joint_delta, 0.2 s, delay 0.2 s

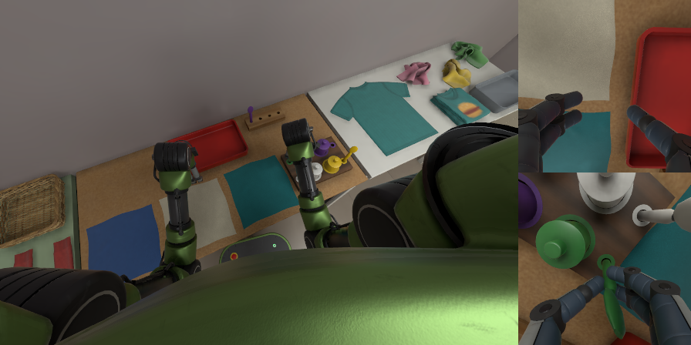R joints -2 -5 127 -25 -90 -145, 451 -252 103, 0 1 -100, -76 64 1, 2, tips 0 -8 145, 12 11 146, -12 12 146. L joints -17 -2 134 -14 -93 -164, 444 140 152, 0 0 -100, 100 9 0, 50, tips 0 34 146, 12 -33 146, -12 -33 146. Torso joints 612. Base. Camera 91 -15 795, 40 -10 -91, -25 -97 0

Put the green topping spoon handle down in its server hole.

R500491484500523511498t500507497i500494498m500492497 L500500500500500500501i500500500m500500500 B500500500
